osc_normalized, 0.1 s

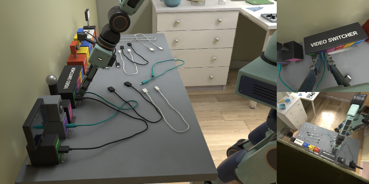R 543 400 851, 34 38 -86, 74 -68 -1, 17. Base. Camera -175 813 1313, 62 -59 -51, -70 -71 -2

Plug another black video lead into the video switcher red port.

[-0.017, -0.021, 0.050, 0.000, 0.000, -0.014, 0.75, 0.000, 0.000, 0.000]
